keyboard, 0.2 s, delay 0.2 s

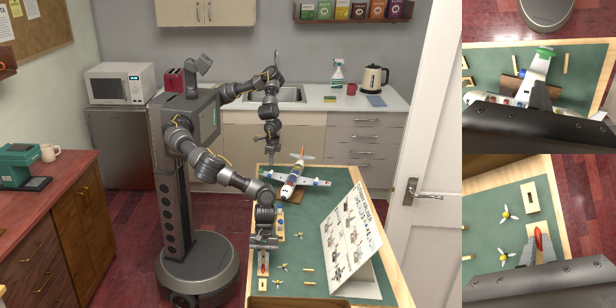R 101 1045 1058, -4 93 -38, -99 0 10, 14. L 190 926 1668, -1 100 1, 36 0 93, 0. Base. Camera 1080, -1 46 89, 100 2 0

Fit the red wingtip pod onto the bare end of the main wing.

R> d1 r14 w1 x7
